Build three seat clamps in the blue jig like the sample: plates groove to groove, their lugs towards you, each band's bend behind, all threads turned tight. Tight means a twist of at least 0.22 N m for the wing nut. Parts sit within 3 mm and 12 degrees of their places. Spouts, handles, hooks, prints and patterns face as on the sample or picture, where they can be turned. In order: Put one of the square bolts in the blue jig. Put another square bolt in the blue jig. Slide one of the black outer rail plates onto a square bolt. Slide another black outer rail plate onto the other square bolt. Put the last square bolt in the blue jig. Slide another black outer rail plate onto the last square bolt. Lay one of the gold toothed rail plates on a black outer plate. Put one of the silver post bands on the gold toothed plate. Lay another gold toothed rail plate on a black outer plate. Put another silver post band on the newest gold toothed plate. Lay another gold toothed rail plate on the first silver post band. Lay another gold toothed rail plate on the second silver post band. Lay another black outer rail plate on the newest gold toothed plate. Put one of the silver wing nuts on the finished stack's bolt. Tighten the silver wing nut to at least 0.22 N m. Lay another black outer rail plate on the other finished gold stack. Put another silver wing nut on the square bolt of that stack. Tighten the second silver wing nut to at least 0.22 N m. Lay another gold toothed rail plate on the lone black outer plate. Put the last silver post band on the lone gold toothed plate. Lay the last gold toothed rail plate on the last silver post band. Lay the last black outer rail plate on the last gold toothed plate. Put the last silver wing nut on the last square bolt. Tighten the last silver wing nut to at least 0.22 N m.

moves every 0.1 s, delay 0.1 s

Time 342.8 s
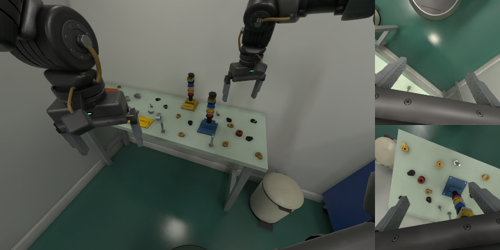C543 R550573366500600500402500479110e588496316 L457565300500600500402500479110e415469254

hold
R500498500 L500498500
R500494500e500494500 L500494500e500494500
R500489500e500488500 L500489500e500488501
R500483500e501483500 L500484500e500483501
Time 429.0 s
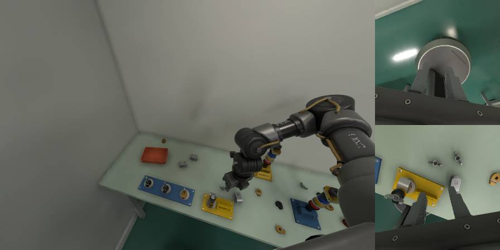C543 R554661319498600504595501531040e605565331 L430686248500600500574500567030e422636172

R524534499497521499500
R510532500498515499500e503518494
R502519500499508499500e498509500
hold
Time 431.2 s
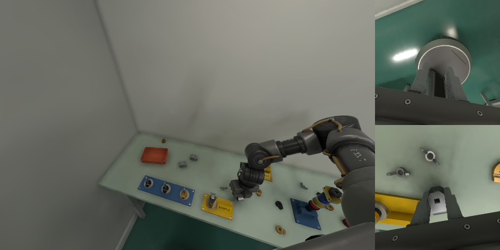C543 R562679319499600501599500517025e614576323 L430685248500600500574500567030e422636171

R474456501499447499500
R459467502500445500500
R449482503500445500500
R444493503500445499500e438495525
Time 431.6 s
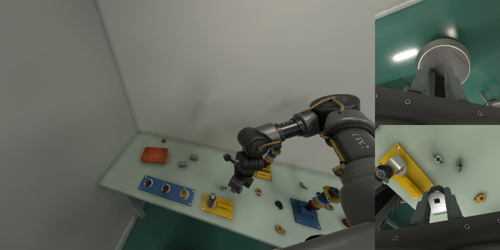C543 R551661319499600500558500582025e604563331 L430685248500600500574500567030e422636172

R442497502500444500500e434497519
R442498502500444500500e438496514
R441499502500444501500e440496509
R443499502500445501500
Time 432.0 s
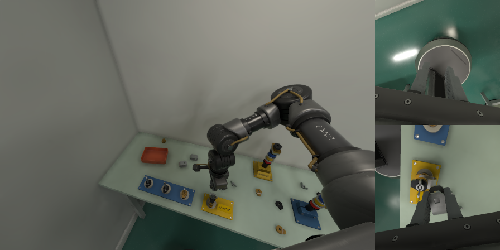C543 R526659320500600500476500597025e576561340 L430685248500600500574500567030e422636172

R444502502500445500500
R448506502500449500500
R463512501500462500500
R481515501500477501500
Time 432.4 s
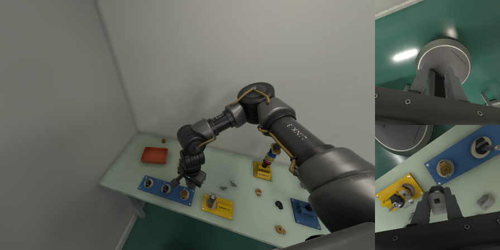C543 R502660321500600500412501548025e551561340 L430685248500600500574500567030e422636172

R494510501500488501500
R500503501
hold
hold
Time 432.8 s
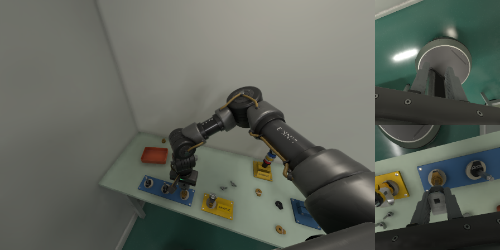C543 R496664321500600500404500528025e545563339 L430685248500600500574500567030e422636172

R500502499
R501503500501500500500
R501504500
R500506500
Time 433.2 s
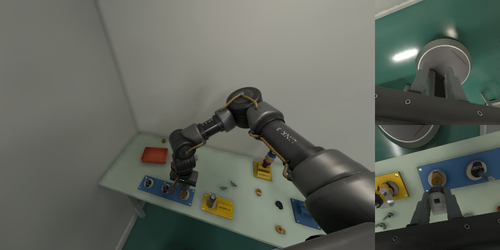C543 R497665321500600501404500528025e546564339 L430685248500600500574500567030e422636172

R500508500
R500509500
R500512500
R500514500
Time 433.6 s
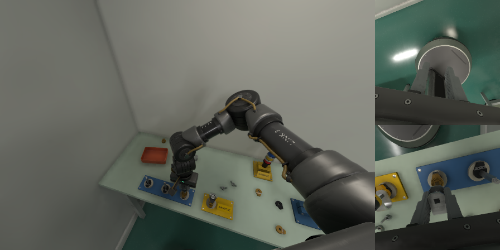C543 R497668321500600501404500528025e545567338 L430685248500600500574500567030e422636172

R500514500
R500514500
R500513500
R500511500
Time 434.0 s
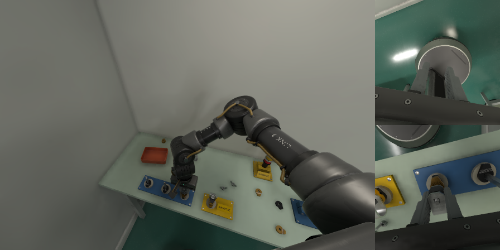C543 R497675321500600500404500528025e545572337 L430685248500600500574500567030e422636172

R500508500
R500505500
hold
hold
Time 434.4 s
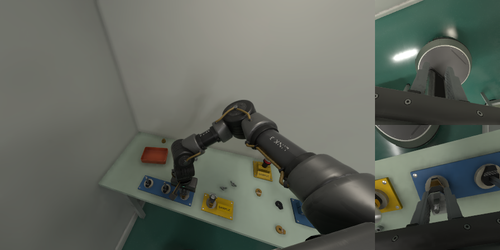C543 R497678321500600500404500528025e544574337 L430685248500600500574500567030e422636172

hold
R501500500500500500513
hold
hold
R500500500
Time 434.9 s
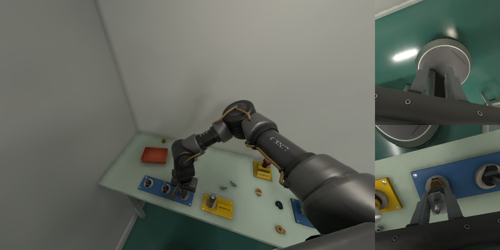C543 R497678321500600501404500528033e545574337 L430685248500600500574500567030e422636172

R500497500
R500483500
R501468500500502500506
R505458498499510500500
